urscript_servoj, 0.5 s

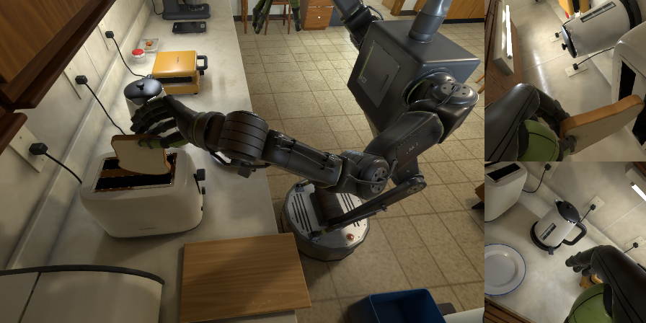R joints 134 27 -86 99 -83 96 -107, 424 -54 372, 0 0 -100, 100 0 0, 96, tips 15 -12 123, 21 106 124, 4 106 125, -13 107 122, -28 104 102. L joints 79 31 -25 52 80 -61 -113, 753 298 310, 94 5 -34, -5 100 0, 1, tips 15 -40 123, 21 -56 125, 4 -57 125, -13 -52 122, -28 -53 109. Torso joints 430. Camera 599 645 636, -7 -64 -77, -99 10 1
servoj([2.3311, 0.4633, -1.5062, 1.7289, -1.4521, 1.6689, -1.8666]) # right
rq_move(0) # right
set_thumb([0.015, -0.012, 0.123]) # right
set_index([0.021, 0.106, 0.124]) # right
set_middle([0.004, 0.106, 0.125]) # right
set_ring([-0.013, 0.107, 0.122]) # right
set_little([-0.028, 0.104, 0.102]) # right
servoj([1.3716, 0.5330, -0.4374, 0.9085, 1.3930, -1.0686, -1.9691]) # left
rq_move(251) # left
set_thumb([0.015, -0.040, 0.123]) # left
set_index([0.021, -0.056, 0.125]) # left
set_middle([0.004, -0.057, 0.125]) # left
set_ring([-0.013, -0.052, 0.122]) # left
set_little([-0.028, -0.053, 0.109]) # left
set_torso([0.430])

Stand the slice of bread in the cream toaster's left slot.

servoj([1.4262, 0.4829, -0.4359, 0.7644, 1.3970, -1.0517, -2.0614]) # left
rq_move(254) # left
set_thumb([0.016, -0.041, 0.122]) # left
set_index([0.021, -0.054, 0.124]) # left
set_middle([0.004, -0.056, 0.124]) # left
set_ring([-0.013, -0.053, 0.122]) # left
